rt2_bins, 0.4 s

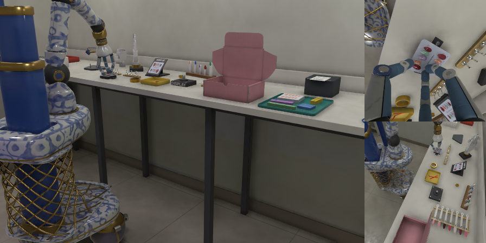R 464 -54 843, 18 -8 -98, 90 -39 20, 19, tips 0 -35 147, 8 4 147, -7 4 147. Base. Camera -1297 -922 1153, 92 24 -30, 24 -97 -1

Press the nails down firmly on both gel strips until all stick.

0 128 128 127 128 128 128 222 128 128 128 128 128 128 128 128 128 128 128 128
